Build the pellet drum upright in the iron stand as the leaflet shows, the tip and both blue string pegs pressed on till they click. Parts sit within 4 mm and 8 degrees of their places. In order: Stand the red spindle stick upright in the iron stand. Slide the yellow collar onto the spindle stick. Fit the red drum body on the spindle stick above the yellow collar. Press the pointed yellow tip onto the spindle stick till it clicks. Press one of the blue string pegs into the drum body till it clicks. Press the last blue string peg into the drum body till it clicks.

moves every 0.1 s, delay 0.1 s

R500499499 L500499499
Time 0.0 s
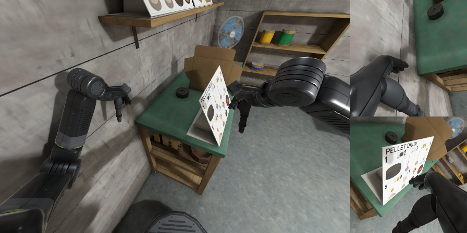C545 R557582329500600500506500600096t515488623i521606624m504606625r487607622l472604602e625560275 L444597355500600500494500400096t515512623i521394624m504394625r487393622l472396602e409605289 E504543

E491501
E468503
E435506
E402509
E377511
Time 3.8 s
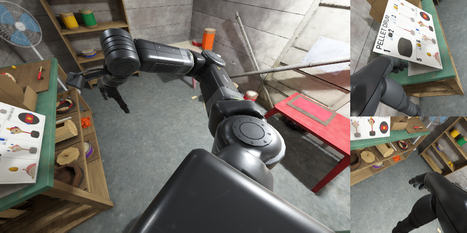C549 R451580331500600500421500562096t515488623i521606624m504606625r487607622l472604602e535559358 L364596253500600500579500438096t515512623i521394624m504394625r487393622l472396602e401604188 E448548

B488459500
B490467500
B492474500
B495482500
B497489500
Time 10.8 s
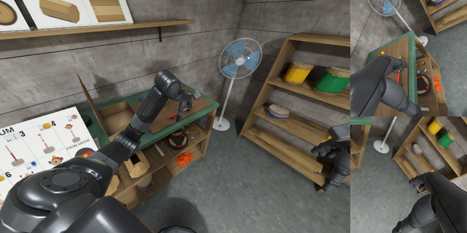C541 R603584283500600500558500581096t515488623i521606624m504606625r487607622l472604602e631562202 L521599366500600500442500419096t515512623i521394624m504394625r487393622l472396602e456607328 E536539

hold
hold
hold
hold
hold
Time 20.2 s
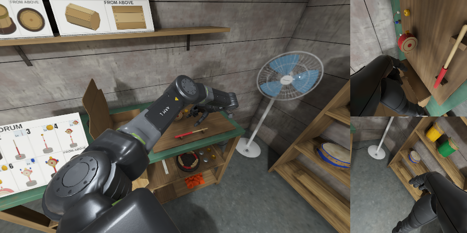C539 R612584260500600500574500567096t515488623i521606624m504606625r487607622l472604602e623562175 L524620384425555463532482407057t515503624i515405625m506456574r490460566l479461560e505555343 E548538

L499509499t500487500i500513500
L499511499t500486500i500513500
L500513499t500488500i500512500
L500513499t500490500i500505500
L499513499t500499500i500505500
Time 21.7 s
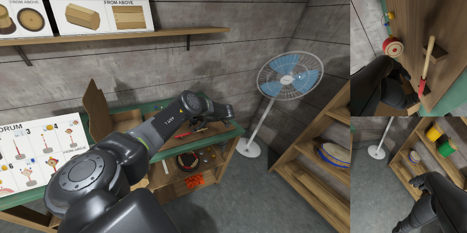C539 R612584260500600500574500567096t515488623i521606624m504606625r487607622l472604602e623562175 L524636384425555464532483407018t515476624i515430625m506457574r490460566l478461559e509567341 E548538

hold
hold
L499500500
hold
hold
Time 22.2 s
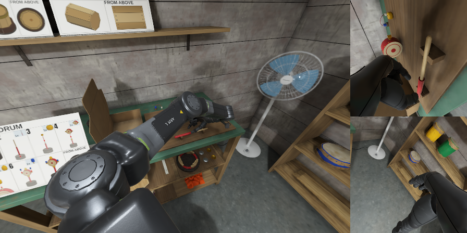C539 R612584260500600500574500567096t515488623i521606624m504606625r487607622l472604602e623562175 L524637384425556464532483407019t515477624i515429625m506457574r490460566l478461559e509568340 E548538

L499506499500499500500t500496500i500503500
L499513499t500494500i500505500
L499516499t500494500i500505500
L499512500499500500500t500495500i500505500
L499506499t500496500i500505500
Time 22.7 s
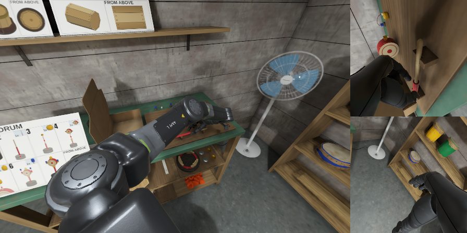C539 R612584260500600500574500567096t515488623i521606624m504606625r487607622l472604602e623562175 L524642384425555463533483407012t515472625i515433625m506457574r490460566l478461559e511572339 E548538

L499502499t500496500i500505500
Lt500495500i501506500
Lt500495500i501506500
Lt500500499i501506500
Lt500498499i500502499
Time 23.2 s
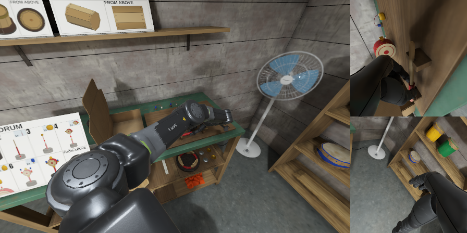C539 R612584260500600500574500567096t515488623i521606624m504606625r487607622l472604602e623562175 L524643384425555462533482407003t515467625i516440626m506457574r490460566l478461559e512574338 E548538

Lt500493498i500506498m500500499r500500499
Lt501487497i501508497m500500497r500500497l501500498
Lt501486496i502511496
Lm500500497r500500497l501499497
Lm500500497r500500497
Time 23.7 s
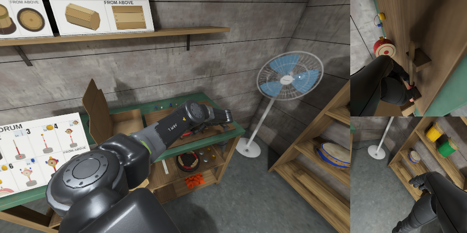C539 R612584260500600500574500567096t515488623i521606624m504606625r487607622l472604602e623562175 L524644383425555463533482407002t515466624i516442626m506456572r490460564l479461558e512574338 E548538

Lm500500497l501500498
Lm500500497r500500497l500500498
L499492500
L499480500m500500497r500500497l500500498
L499464498500500499500
L499451494500500497500m500500497r500499498l500499498
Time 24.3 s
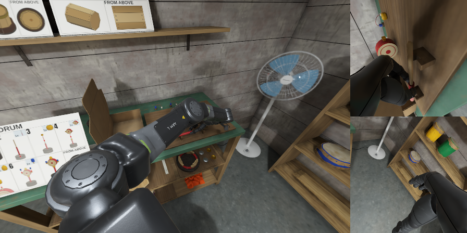C539 R612584260500600500574500567096t515488623i521606624m504606625r487607622l472604602e622562175 L524640384425555463533482407001t515465624i516442625m506456567r490460559l479460554e510571339 E548538

L499441489499500493500
L500439483499501489500m500499498r500499498l500499498
L500440478498501485500
L500442474498501483500e457457509
L500443472497501482500m500500499r499498499e457460504
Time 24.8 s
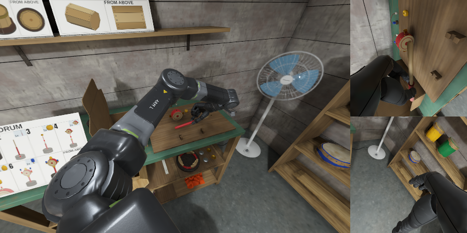C539 R612584260500600500574500567096t515488623i521606624m504606625r487607622l472604602e623562175 L524614378433565463529477407002t515465624i516442625m506455564r490459557l478459551e494548347 E548538

L501443472497502482500e460464500
L501443472497502482500e463465496
L500443472498502482500e465466493
L500442472498502482500e466467490
L500444472497501482500e468472489
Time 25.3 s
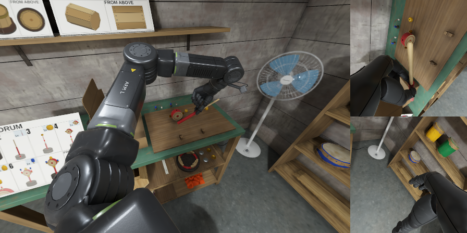C539 R612584260500600500574500567096t515488623i521606624m504606625r487607622l472604602e623562175 L526587364455581463517467407002t515465624i516442625m507455563r490457556l478459551e474529347 E548538

L501444472497501482500e470478489
L501444472497502482500e472485491
L500446474498502483500e474484489
L499450476498502484500e477481487
L499459479498501486500e482485488
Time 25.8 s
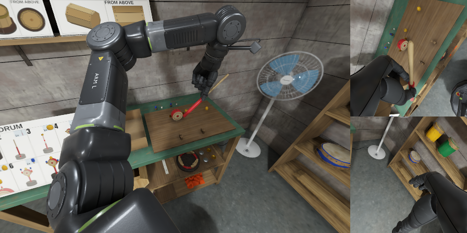C539 R612584260500600500574500567096t515488623i521606624m504606625r487607622l472604602e623562175 L527560351481590461502461408002t515465624i516442625m507455563r490457556l478459551e459518342 E548538

L500470484498501490500
L500482491499501494500
L500491497
hold
hold
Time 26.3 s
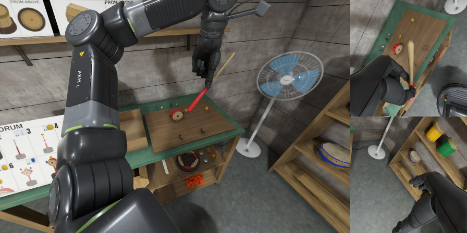C539 R612584260500600500574500567096t515488623i521606624m504606625r487607622l472604602e623562175 L528547344494592460494460409002t515465624i516442625m507455563r490457556l478459551e453514338 E548538

Lt502489497
hold
B497503501
B492508502
B485515503
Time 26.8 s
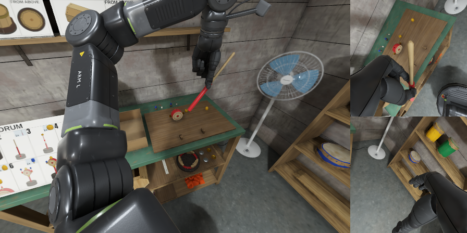C539 R612584260500600500574500567096t515488623i521606624m504606625r487607622l472604602e622562175 L528547344494591460495460409002t515466624i516442625m507455563r490457556l478459551e453514338 E548538

B479521504
B474527506
B469532507
B464536508
B459540509
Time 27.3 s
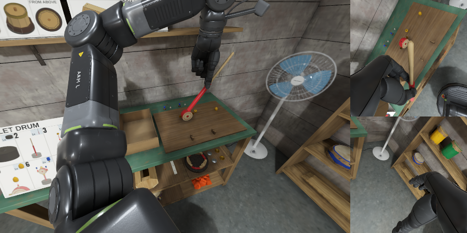C539 R611584260500600500574500567096t515488623i521606624m504606625r487607622l472604602e622562175 L527547344494591460494460409002t516466624i516442625m507455563r490457556l478459551e452514338 E548538

B456543510
B454546510
B452549511
B450550511
B449550511
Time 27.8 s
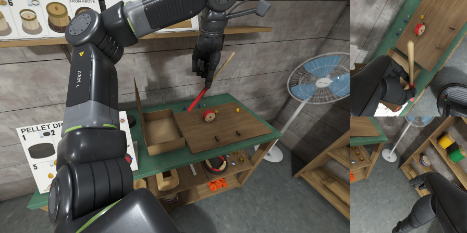C539 R612584260500600500574500567096t515488623i521606624m504606625r487607622l472604602e623562175 L528547344494591460494460409002t516466624i516442625m507455563r490457556l478459551e453514339 E548538

B449550511
B451549511
B453548511
L501499499 B455545510
B458542509
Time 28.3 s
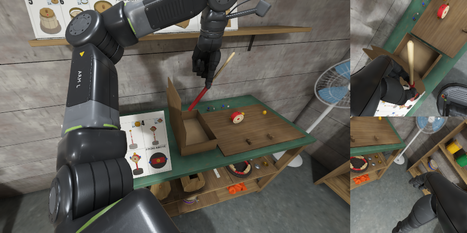C539 R612584260500600500574500567096t515488623i521606624m504606625r487607622l472604602e623562175 L528547344494591460494460409002t516466624i516442625m507455563r490457556l478459551e454514339 E548538

B462538509
B467533508
B472528506
B477523505
B483517504
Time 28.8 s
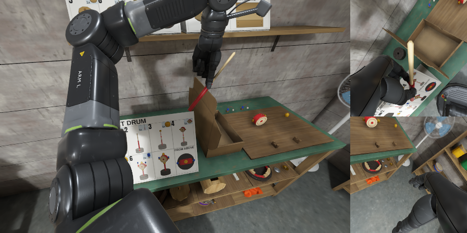C539 R613584260500600500574500567096t515488623i521606624m504606625r487607622l472604602e624562175 L528547344494591460494460409002t516466624i516442625m507455563r490457556l478459551e455514338 E548538

B489512503
B495505501
hold
hold
hold
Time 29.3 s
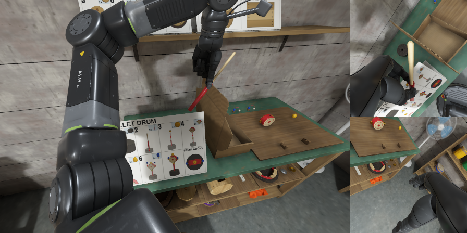C539 R613584260500600500574500567096t515488623i521606624m504606625r487607622l472604602e624562175 L528547344494591460494460409002t516466624i516442625m507455563r490457556l478459551e454514338 E548538

hold
hold
hold
hold
hold
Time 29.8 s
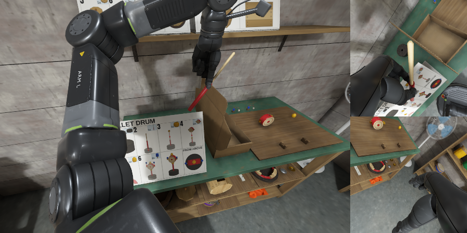C539 R612584260500600500574500567096t515488623i521606624m504606625r487607622l472604602e623562175 L528547344494591460494460409002t516466624i516442625m507455563r490457556l478459551e453514338 E548538

L496504509503501498500
L490510521507503495500
L483517534512504492500
L479521542514505490500
L477525546515506489500
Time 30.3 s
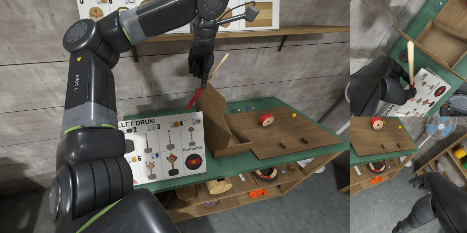C539 R612584260500600500574500567096t515488623i521606624m504606625r487607622l472604602e623562175 L525551352498595468489468406002t516466624i516442625m507455563r490457556l478459551e447519340 E548538

L478527547514506489500e460540501
L480529546513506489500e463541498
L482531545511506488500e466541495
L484535544508506488500
L485536545505506488500
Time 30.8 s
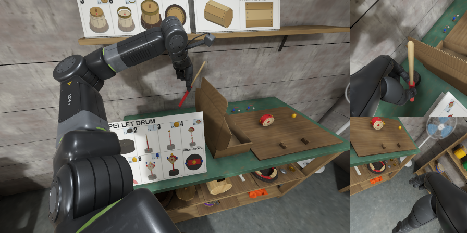C539 R612584260500600500574500567096t515488623i521606624m504606625r487607622l472604602e623562175 L515565376514598489476493403002t516466624i516442625m507455563r490457556l478459551e429539340 E548538

L486539544502507488500
L489541543500507488500
L491544541497507487500
L493545540495508487500
L494546539493508488500
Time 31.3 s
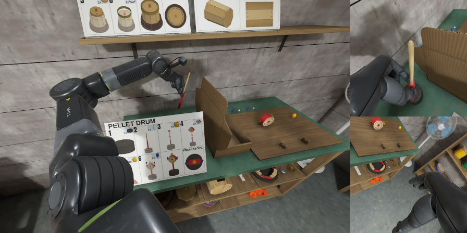C539 R612584260500600500574500567096t515488623i521606624m504606625r487607622l472604602e623562175 L510585398533594488464501407002t516466624i516442625m507455563r490457556l478459551e420553337 E548538

L494546538494507489500
L495545534495505490500
L497542526496504492500
L499533516498503495500
L500523507499501497500
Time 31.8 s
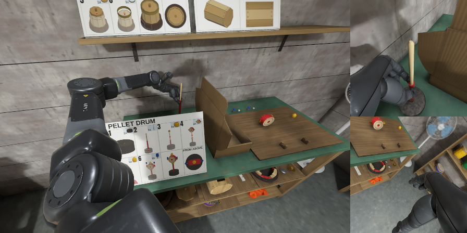C539 R612584260500600500574500567096t515488623i521606624m504606625r487607622l472604602e623562175 L507608414546585474453498412002t516466624i516442625m507455563r490457556l478459551e429554343 E548538

L501511501
hold
hold
L500498499
hold
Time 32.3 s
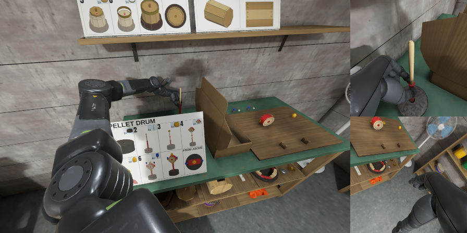C539 R612584260500600500574500567096t515488623i521606624m504606625r487607622l472604602e623562175 L507614416548583472452499412002t516466624i516442625m507455563r490457556l478459551e432556344 E548538

hold
hold
L501498499
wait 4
L500501498501500499500
L500503497502500498500
L500504497
L500503498
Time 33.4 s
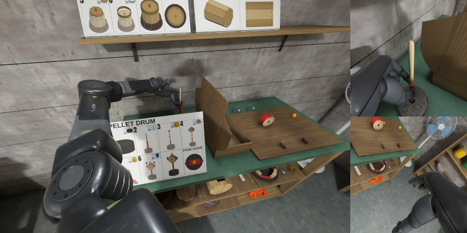C539 R612584260500600500574500567096t515488623i521606624m504606625r487607622l472604602e623562175 L507615416549583474452500412002t516466624i516442625m507455563r490457556l478459551e432556344 E548538

L501502499
L501501499
L500501499
L500502499
L500503499
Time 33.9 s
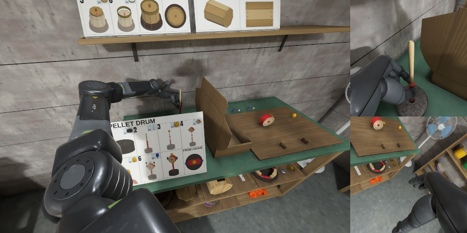C539 R612584260500600500574500567096t515488623i521606624m504606625r487607622l472604602e623562175 L507617416549583474452501412002t516466624i516442625m507455563r490457556l478459551e432557344 E548538

L500504498
L500504499
L500505499
L500505499
L500505499
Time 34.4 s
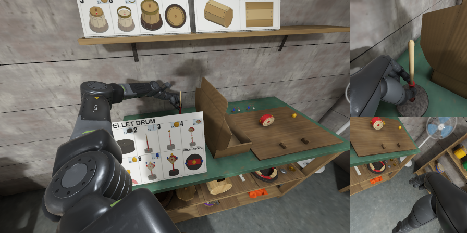C539 R612584260500600500574500567096t515488623i521606624m504606625r487607622l472604602e623562175 L507620416549583474452501412002t516466624i516442625m507455563r490457556l478459551e432558344 E548538

L500504499
L500505499e500506499
L500504499
L500505499
L500504499
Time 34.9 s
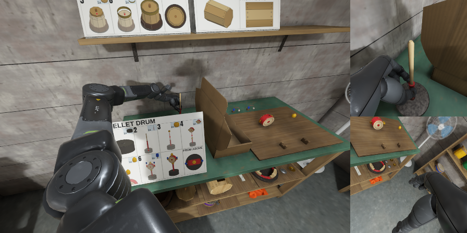C539 R612584260500600500574500567096t515488623i521606624m504606625r487607622l472604602e623562175 L507623416549583474452501412002t516466624i516442625m507455563r490457556l478459551e433560345 E548538

L501504498
hold
hold
hold
Lt500493498i501507498
L499497499t500499500i500501500
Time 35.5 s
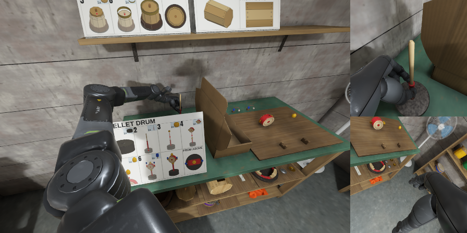C539 R612584260500600500574500567096t515488623i521606624m504606625r487607622l472604602e623562175 L507625416549583474452501412002t516466624i516442625m507455563r490457556l478459551e433561345 E548538

L495488501t500501500i500499500
L490476504t500502500i500499500
L486461506501498501500t500502500i500498500
L484452505503496502500t501502500i500498500
L490450500506492504500t500507500i499493500m500501503r500501502l500501502
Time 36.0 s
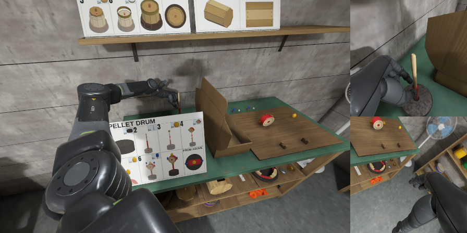C539 R612584260500600500574500567096t515488623i521606624m504606625r487607622l472604602e623562174 L503614418549584475453501412006t515468625i516440626m507455563r490457556l478459551e430559343 E548538

L497453494508488505500t500512500i499488500m500500504r500501504l500501503
L504457490509485506500t499512500i499487500m500503506r500503505l501503504
L508459488510484507500m500501507r500501506l501501505
L515457484508484507500m500500506r500500504
L521453481506485506500m500499505r500500504l500499503
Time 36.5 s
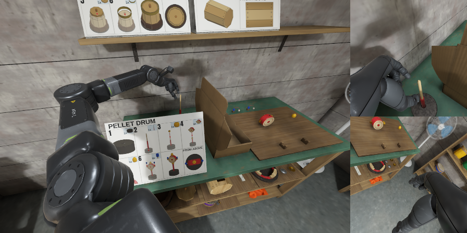C539 R612584260500600500574500567096t515488623i521606624m504606625r487607622l472604602e623562175 L503593416543590498473511404024t515481625i515425626m507458570r490460562l479461556e421556338 E548538

L526452478502487505500r500500502l500500502
L529454476499489505500r500500502
L531455475496492504500e525474512
L533458474495494503500r500500501l501500501
L533458473493495502500
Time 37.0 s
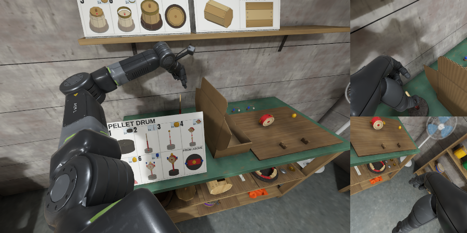C539 R612584260500600500574500567096t515488623i521606624m504606625r487607622l472604602e623562175 L516571405536593506491510401026t515482625i515425626m507457574r490459565l478461559e427550341 E548538

L534460473492496502500
L531463475492497501500
L528467478493497501500
L521475483495497501500
L515482488497498501500
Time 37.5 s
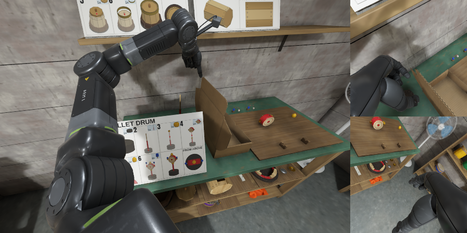C539 R612584260500600500574500567096t515488623i521606624m504606625r487607622l472604602e623562175 L531553393534594497498498400026t515482625i515425626m507457574r490460566l479461560e442536345 E548538

L507491493
L502496497
hold
hold
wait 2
B505497498
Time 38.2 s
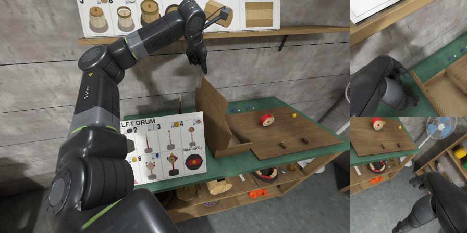C539 R612584260500600500574500567096t515488623i521606624m504606625r487607622l472604602e623562175 L534550391533594496499496400026t515482625i515425626m507457574r490460566l479461560e447533346 E548538

B514492495
B525487491
B535481487
B543476483
B549473481
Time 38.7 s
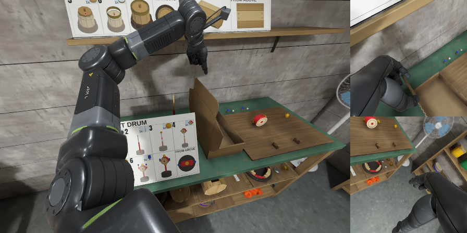C539 R613583260500600500574500567096t515488623i521606624m504606625r487607622l472604602e625563175 L535549391534594496499496400026t515482625i515425626m507457574r490460566l479461560e449532346 E548538

B554470479
B557468478
B557468478
B557468478
B554470479
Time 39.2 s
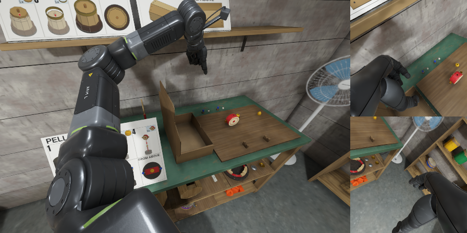C539 R612584260500600500574500567096t515488623i521606624m504606625r487607622l472604602e623562175 L534550391533594496499496400026t515482625i515425626m507457574r490460566l479461560e447533346 E548538

B551472480
B545475483
B537479486
B528485489
B518491493
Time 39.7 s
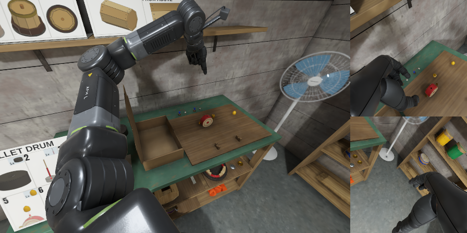C539 R611584260499600500574501567096t515488623i521606624m504606625r487607622l472604602e622562174 L533550391533594496499496400026t515482625i515425626m507457574r490460566l479461560e445533345 E548538

B508496497
hold
hold
hold
hold
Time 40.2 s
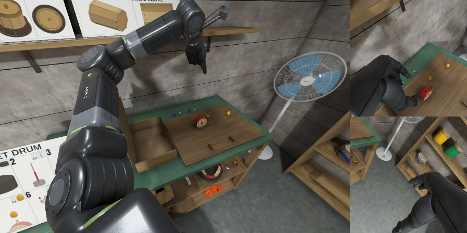C539 R612584260500600500574500567096t515488623i521606624m504606625r487607622l472604602e623562175 L533549391534594496499496400026t515482625i515425626m507457574r490460566l479461560e446533346 E548538

hold
hold
hold
hold
L504509502499499502500
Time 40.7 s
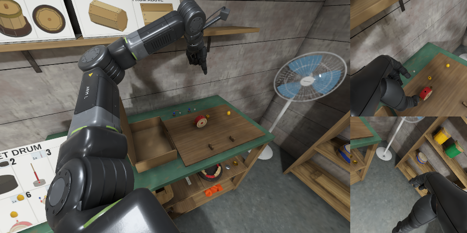C539 R612584260500600500574500567096t515488623i521606624m504606625r487607622l472604602e623562175 L534550391533594496499496400026t515482625i515425626m507457574r490460566l479461560e446533346 E548538

L510521507499498504500
L517536513498497507500
L521544517497496508500
L523549518497495508500e534505507
L522550519498496507500e534507506
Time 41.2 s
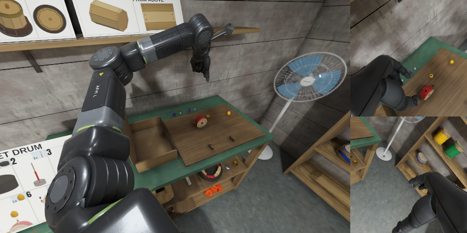C539 R612584260500600500574500567096t515488623i521606624m504606625r487607622l472604602e623562175 L539563396526596494503493400026t515482625i515425626m507457574r490460566l479461560e455534348 E548538

L520550519499496506500e533511505
L519551520499497504500e533516505
L517550521e528519504
L516550522501499499500e525522504
L513550523502499496500e520525504
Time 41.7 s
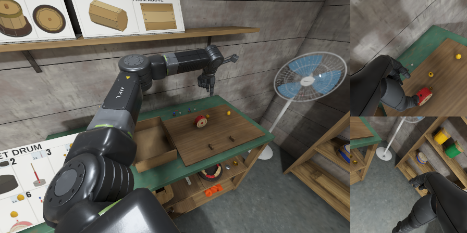C539 R612584260500600500574500567096t515488623i521606624m504606625r487607622l472604602e623562175 L548586405517598492510490401026t515482625i515425626m507457574r490460566l479461560e471540350 E548538

L512550524502499494500e516526503
L509551525503501491500e510530502
L508550526504502488500e507533502
L507551526505502487500e507534500
L506550524504502487500
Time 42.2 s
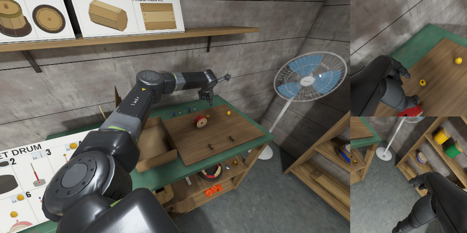C539 R612584260500600500574500567096t515488623i521606624m504606625r487607622l472604602e623562175 L555614418527596495508492401026t515482625i515425626m507457574r490460566l479461560e478554352 E548538

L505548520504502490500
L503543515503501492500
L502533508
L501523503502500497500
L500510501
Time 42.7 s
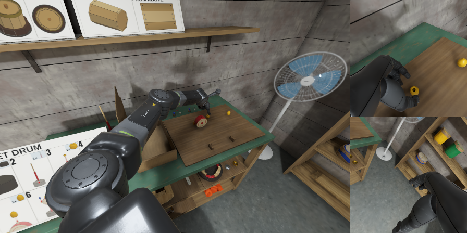C539 R612584260500600500574500567096t515488623i521606624m504606625r487607622l472604602e623562175 L558637427541591498504496400026t515482625i515425626m507457574r490460566l479461560e485570349 E548538

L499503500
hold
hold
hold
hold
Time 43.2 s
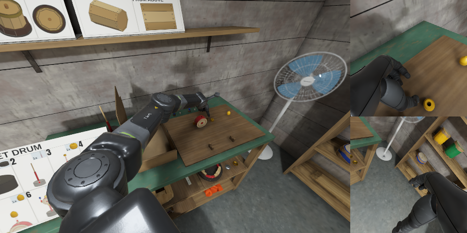C539 R612584260500600500574500567096t515488623i521606624m504606625r487607622l472604602e623562175 L558640428542591499504497400026t515482625i515425626m507457574r490460566l479461560e486573349 E548538

hold
hold
L504498493499500503500
L508497486499500507500
L513497480499499510500
